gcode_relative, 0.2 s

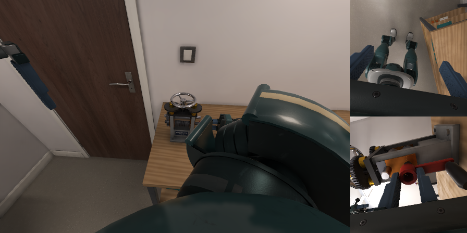R 240 -538 98, 86 51 -2, -1 -2 -100, 27. L 351 -32 445, 0 0 -100, 0 -100 0, 110. Base. Head -54 41. Camera 78 -69 568, 44 -61 -66, -81 -58 0

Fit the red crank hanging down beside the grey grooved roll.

T1 G91 G1 X3.8 Y2.3 Z0.9 A0.0 B0.0 C0.0 S11.8
